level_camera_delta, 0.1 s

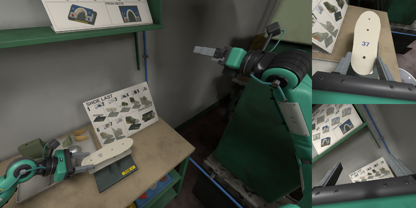R 173 140 457, -61 7 79, 74 39 54, 110. L -295 550 310, 67 58 46, 57 0 -82, 60. Base. Head -14 37. Camera 706, 0 61 79, 100 0 0

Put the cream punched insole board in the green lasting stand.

R500500500 L511511487500500500490 B500500500
